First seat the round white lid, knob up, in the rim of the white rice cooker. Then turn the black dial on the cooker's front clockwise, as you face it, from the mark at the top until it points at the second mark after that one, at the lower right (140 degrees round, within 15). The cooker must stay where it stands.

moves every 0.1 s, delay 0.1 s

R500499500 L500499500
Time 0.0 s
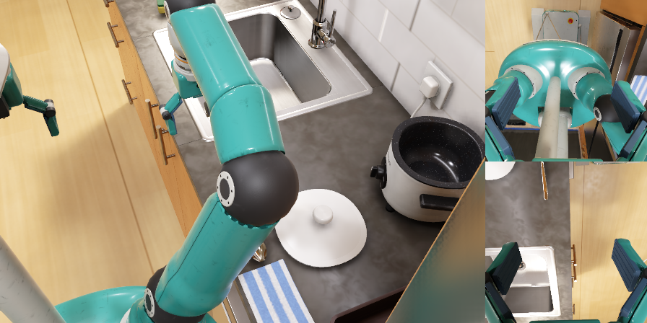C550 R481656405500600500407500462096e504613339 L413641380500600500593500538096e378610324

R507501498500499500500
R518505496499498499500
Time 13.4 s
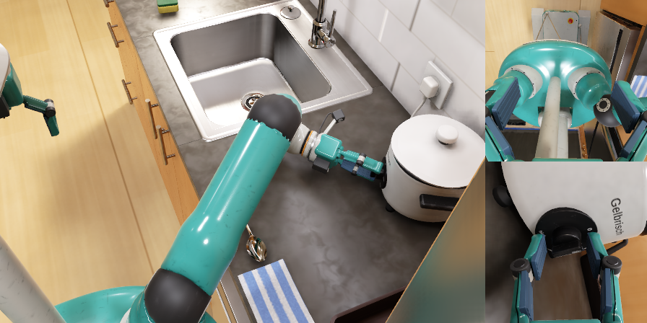C550 R572714423590511458495406466046e513652402 L413641380500600500593500538096e378610324

hold
hold
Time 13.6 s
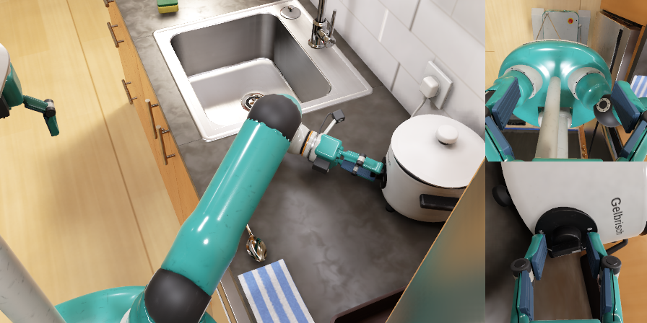C550 R572714423590511458495406466041e513652402 L413641380500600500593500538096e378610324

hold
hold
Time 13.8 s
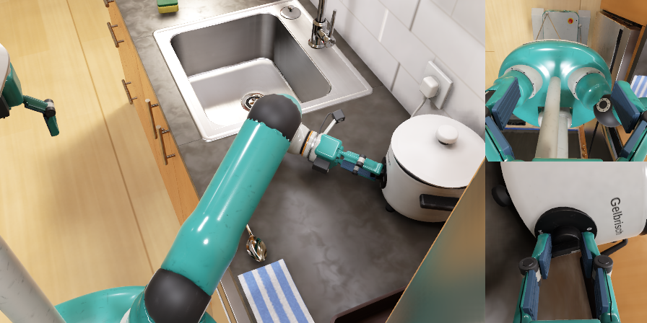C550 R572714423590511458495406466033e513652402 L413641380500600500593500538096e378610324

hold
hold
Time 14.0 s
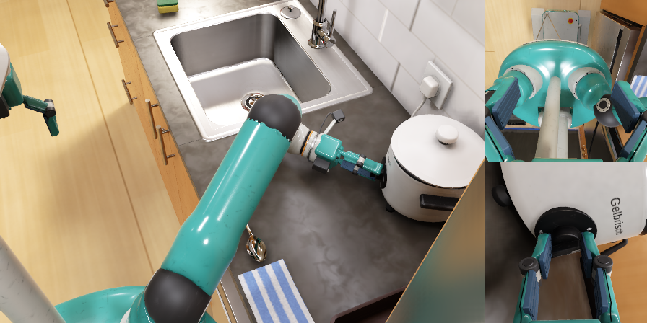C550 R572714423590511458495406466032e513652402 L413641380500600500593500538096e378610324

R500499500503500500500
R500499500510500499500
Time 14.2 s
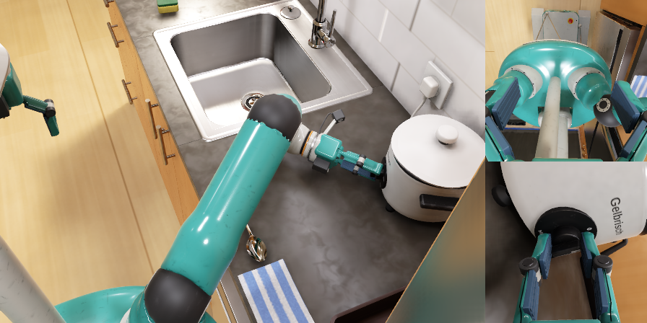C550 R572714423590511458495406465032e513652402 L413641380500600500593500538096e378610324

R500499500519500497500
R500499499528500496500
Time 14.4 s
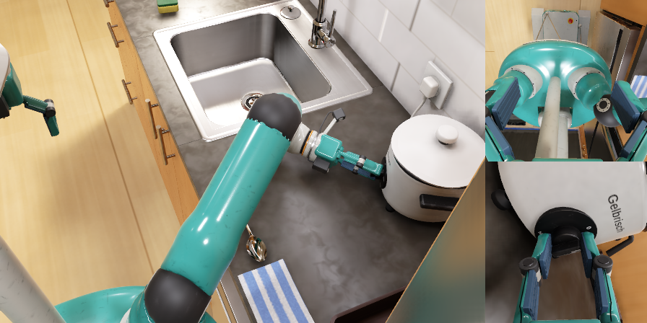C550 R571714423590514459494410456032e513651401 L413641380500600500593500538096e378610324

R500499499532500496500
R500499499533500496500
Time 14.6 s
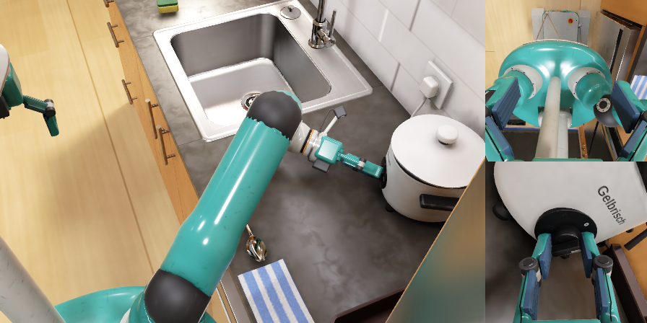C550 R571714423591520463491423437032e513648399 L413641380500600500593500538096e378610324

R500499499533500496500
R500499499533500496500
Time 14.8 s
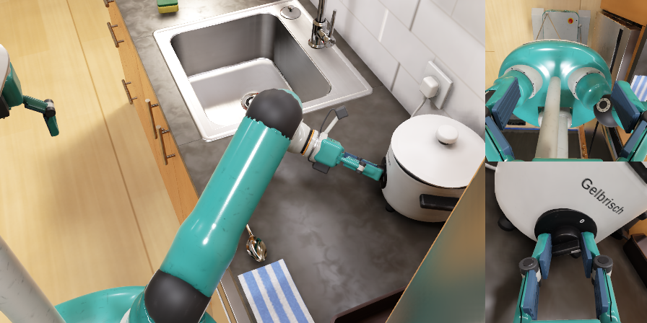C550 R571714423592525469489442419032e512644396 L413641380500600500593500538096e378610324

R500499498534500496500
R500499498534500496500
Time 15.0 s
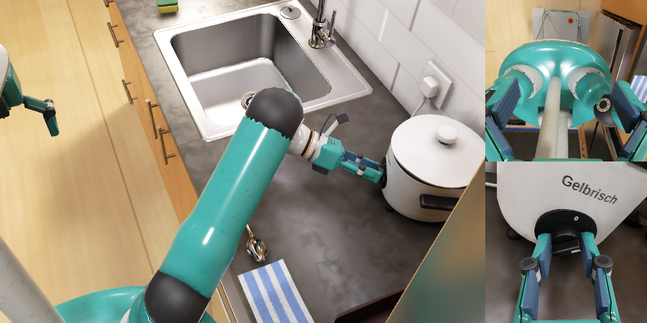C550 R571714423593529476487464407032e512641394 L413641380500600500593500538096e378610324

R500499498533500496500
R500499498533500496500
